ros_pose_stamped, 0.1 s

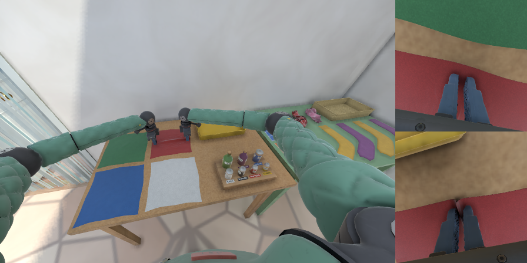R 813 -84 13, 0 0 -100, -100 5 0, 9. L 822 142 13, 0 0 -100, 100 -4 0, 10. Base. Head -12 42. Camera 146 -17 694, 72 -15 -68, -21 -98 0
right_pose: {position: {x: 0.8129, y: -0.0837, z: 0.0133}, orientation: {x: -0.690, y: 0.723, z: 0.000, w: 0.000}}
right_gripper: {position: 0.0086}
left_pose: {position: {x: 0.8221, y: 0.1419, z: 0.0132}, orientation: {x: 0.722, y: 0.692, z: -0.001, w: 0.000}}
left_gripper: {position: 0.0099}
base: {forward: 0.0000, left: 0.0000, turn_left: 0.000}
head: {pan: -0.210, tilt: 0.734}

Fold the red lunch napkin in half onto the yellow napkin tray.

right_pose: {position: {x: 0.8127, y: -0.0843, z: 0.0098}, orientation: {x: -0.690, y: 0.724, z: 0.000, w: 0.000}}
right_gripper: {position: 0.0056}
left_pose: {position: {x: 0.8221, y: 0.1424, z: 0.0107}, orientation: {x: 0.722, y: 0.692, z: -0.001, w: 0.000}}
left_gripper: {position: 0.0069}
base: {forward: 0.0000, left: -0.0001, turn_left: 0.000}
